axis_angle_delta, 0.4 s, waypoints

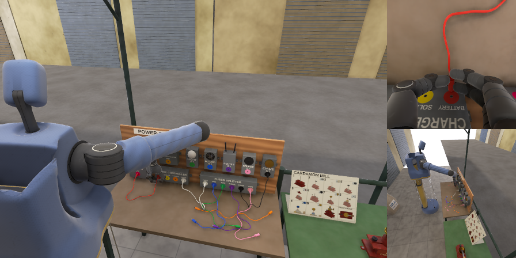R 751 -200 53, 14 -2 -99, 16 99 0, 2, tips 0 -15 159, 15 5 161, -15 14 161. Base. Camera -593 -644 1197, 88 11 -46, 11 -99 -1

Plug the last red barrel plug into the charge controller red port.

position: 1.0 -0.1 0.1; rotation: 0.12 -0.71 0.69 0.3; gripper: 0.0; thumb: 0.0 0.7 -0.4; index: 0.0 -0.6 -0.3; middle: 0.0 -0.7 -0.3
base: 0.0 0.0 0.0
